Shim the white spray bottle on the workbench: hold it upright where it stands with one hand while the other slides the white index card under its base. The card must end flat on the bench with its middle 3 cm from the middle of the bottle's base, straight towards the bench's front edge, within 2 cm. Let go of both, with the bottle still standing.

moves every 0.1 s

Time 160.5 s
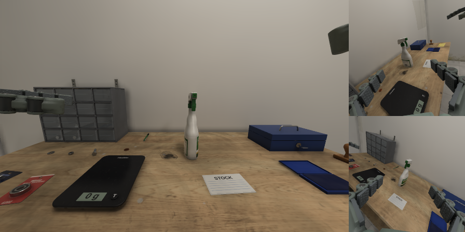C510 R554484291456525586588491547116e641528224 L448503309580516558559502419116e370571256

R500500500500500500481 L500500500500500500491
R500504502499499499500 L505498503499498501500
R500511505497498498461 L513496508497495501483
R500513507496498498500 L516496510496495502500
R500511506497499498500 L513497509497496502500
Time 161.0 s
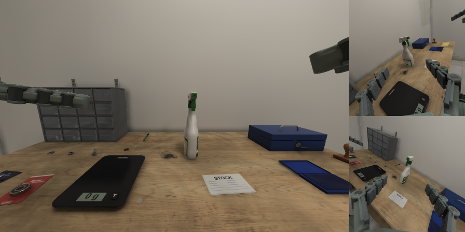C510 R554488293455529584587491549101e641529226 L453502312576520562563501422099e366562253

R499510504498499499500 L511497507497496501500
R499509504497499499500 L511497506497496501500
R500509505497499499500 L511497507498496501500
R500509504498498498500 L509497507498496500500e495472491
R500509505498498498481 L510497507498496500491e500480506
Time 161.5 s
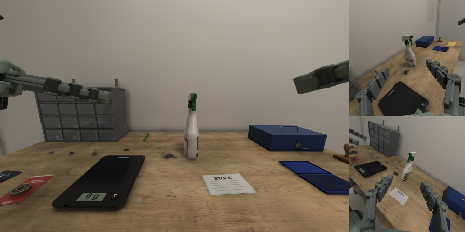C510 R554494295454535582585491552077e642531229 L459500316570525567570498428099e361544247

R500512506496498498500 L514496509497495501500e509489536
R499516507495498497500 L518495512495493502500e520494564
R500519510495498497500 L521494515494492503500e527489570
R500522511494497497464 L525492516494491503500e533477562
R499526513493496496500 L530491518493488504487
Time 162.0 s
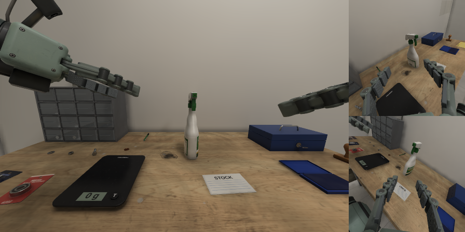C510 R554503300452545575582492557046e642532231 L471497324558536573579494440089e372536276

R500529515492495495467 L534490521492487504483
R500531515491495495500 L536490522491487504500
R499531515491496495469 L535490522491487504490
R499531515491496495500e499485491 L535490521491486504500
R500531515492495495500 L535490521491486504500e546453514
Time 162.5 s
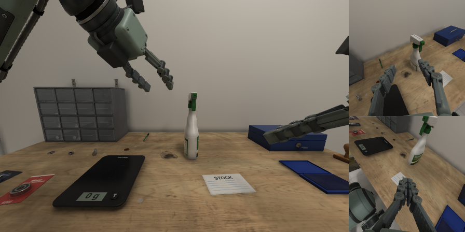C510 R553521309452562562576494565000e642529229 L491492336534554577593494464064e400512299

R500530515492495495500 L535491522491487504500e542451503
R499530515491496495500 L535490523491487504500e544453498
R499530515492496494500 L535490522491487504500e548455494
R500529515492496495500 L535490522492488503500e550460491
R500526513493496496500 L532491520493490502500e549468490
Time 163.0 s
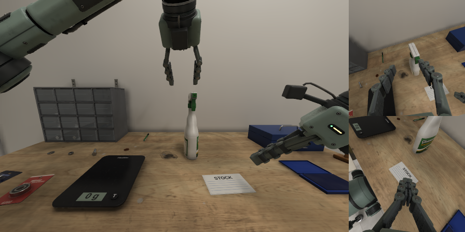C510 R553538317454576546570498572000e638511227 L510486348509569572599498490064e426486297

R499522511494496496500 L527492518494491502500e546478492
R499516509496497497500 L521494514495493501500
R500510506498499499500 L514497508497496500500
L506499504
R500500500500500500500
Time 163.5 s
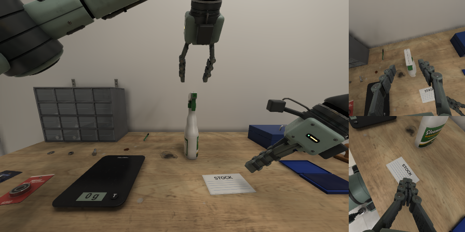C510 R553544320455580540567500574000e635504231 L518484353500574568600501500064e444479295

hold
L500500500
R499504501 L501505504499500500494
R497511503 L502515512
R496520505 L502526522500500500485
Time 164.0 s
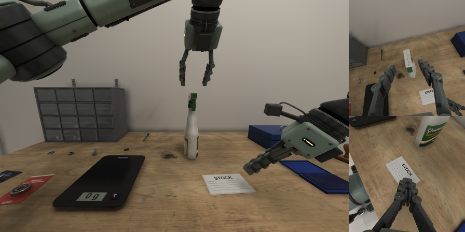C510 R552548321455580540567500574000e635503232 L518488356500574567600500499064e444481296

R496528506 L501535530
R496527504 L501533530500500500466
R498517502 L501524521
R500507500 L501512510
R500502499 L500504503
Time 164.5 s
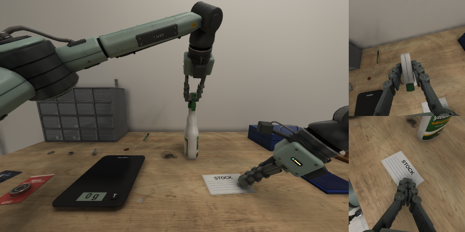C510 R551557323455580540567500574000e635503235 L519501367500574567600500499030e443488302

hold
hold
L500499500500500500488
hold
hold
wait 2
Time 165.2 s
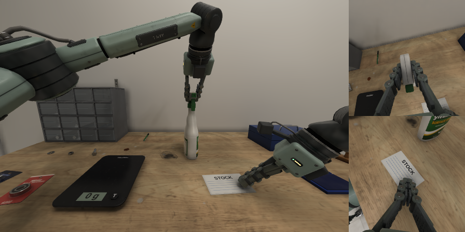C510 R551557323455580540567500574000e635503235 L519501368500574567600500499024e443488302

hold
L500498500
L500495500500500500492
L500493499
hold
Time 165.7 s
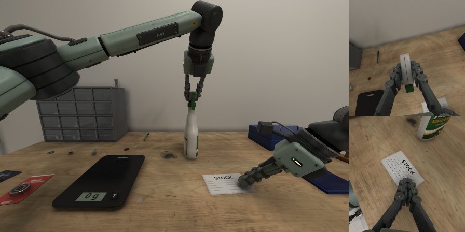C511 R551557323455580540567500574000e635503235 L519500368500574567600500499024e444488302

L500494498
hold
hold
R500501500 L499496499
R500504500
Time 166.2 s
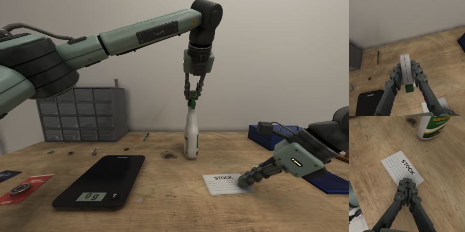C511 R551558323455580540567500574000e635503235 L518499368500574567600500499024e444488302

R499506502
R496507506501501501500
R493508514502501502500
R488509522503502503500
R485509529504503504500
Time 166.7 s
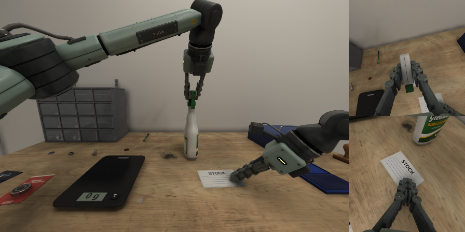C510 R547558330453576545569499573000e633500239 L518499368500574567600500499024e444488302

R483510531504502505500
R483509531504502505500
R484509530505503505500
R484509531505503504500
R484509531504503504500
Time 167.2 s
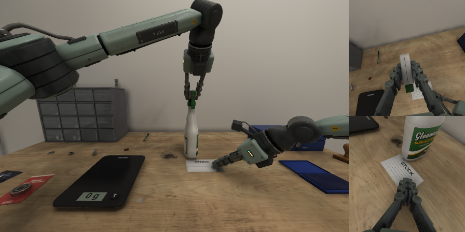C510 R538558346449567553572499570000e625491252 L518499368500574567600500499024e444488302

R484509530504503504500
R486509527503502504500
R488509523502502503500
R491510519502502502500
R494510513501501501500
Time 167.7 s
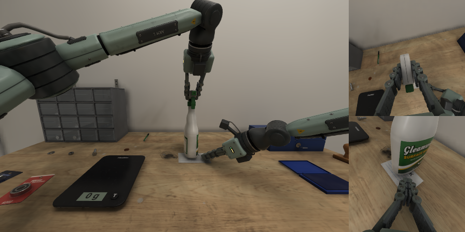C510 R532559357446560559574500567000e615484264 L518499368500574567600500499024e444488302

hold
hold
hold
L500502500
L500507501500500500518
hold
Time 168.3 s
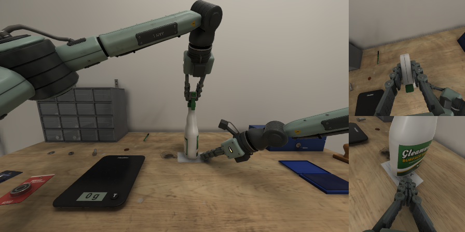C510 R531559358446559560574500567000e614483265 L519501368500574567600500499024e443488302

L500501501
hold
hold
L500502501500500500500
R501507501 L500501501500500500508
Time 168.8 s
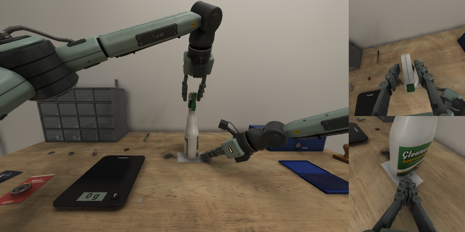C510 R531559358446559560574500567000e614484265 L518500368500574568600500499042e443488302

R503500499 L500495496
R506491496499501499510 L501487488500500500518
R515480489 L501477477
R522473483500500500536 L498472470500500500523
R528474480 L495472467
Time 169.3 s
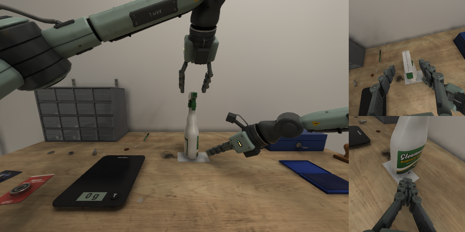C510 R538551354447560560575500567000e623490255 L518491359501573568600500499071e443483298

R529477479500499500540 L492477466499500500514e490478480
R527481481500499500540 L489481467e486476477
R524483483500500500540 L489484470500500500507e485478477
R519487487500500500532 L490490477e489485482
R514491491 L493493484e493489486
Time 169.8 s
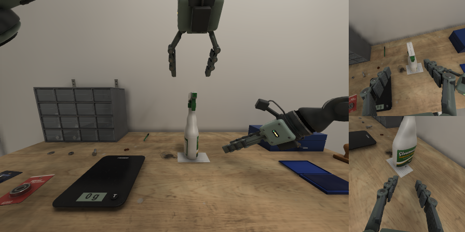C510 R551541344446560560574500567057e636507240 L513481342501573568600500499090e436472287

R507495496 L496497492
R502498499 L499499497
hold
hold
hold
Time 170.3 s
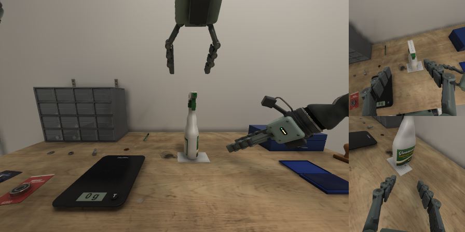C510 R553540343446560559574500567061e637509238 L512480339501574568600500499090e435471285

hold
hold
hold
hold
hold
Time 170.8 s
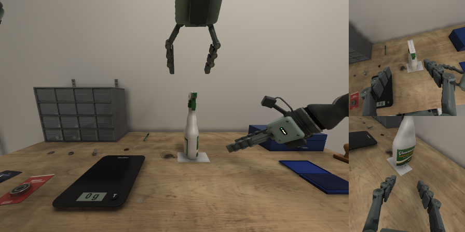C510 R553540343446560559574500567061e637509238 L512480340501574568600500499090e435471285

hold
hold
hold
hold
hold
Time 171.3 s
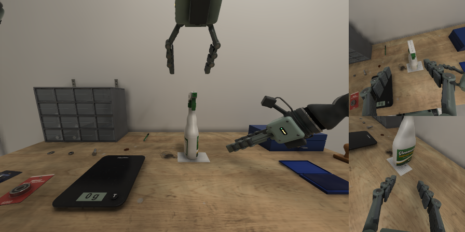C510 R553540343446560559574500567061e637509238 L512480340501574568600500499090e435471285

done
